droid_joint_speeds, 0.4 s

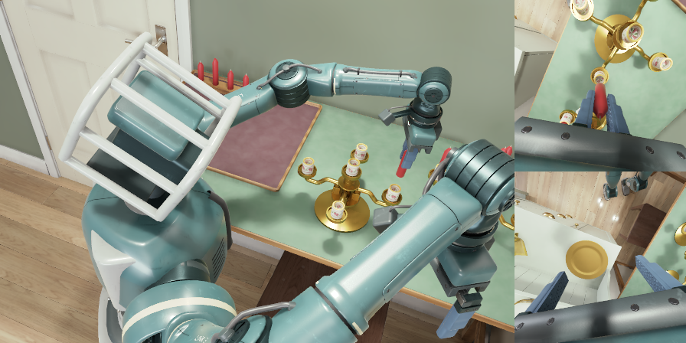R joints -13 145 42 74 -39 115 -157, 372 -305 473, 0 0 -100, 0 100 0, 110. L joints 109 12 -99 42 106 -102 15, 600 143 242, -2 2 -100, 27 96 1, 19. Torso joints 467. Base. Camera 58 -603 1040, 17 68 -71, 98 -20 4

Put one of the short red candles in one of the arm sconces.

[0.00, 0.00, 0.00, 0.00, 0.00, 0.00, 0.00, 0.00, -0.07, 0.08, -0.11, 0.19, 0.05, 0.17, 0.08, 0.87, -0.001, 0.000, 0.000, 0.000]
